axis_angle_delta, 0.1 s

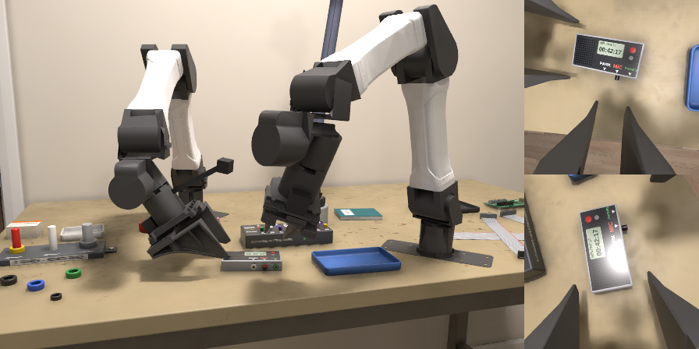R 328 -11 42, -28 49 -83, 86 51 1, 75. L 328 96 87, -5 -40 -92, -49 81 -32, 30. Camera 950 430 302, -85 -49 -18, -50 86 0

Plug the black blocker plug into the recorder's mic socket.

right position: 1.2 -0.9 3.4; rotation: -0.09 -0.92 -0.39 4.5
left position: 0.0 0.5 1.6; rotation: 0.25 -0.89 0.37 3.2
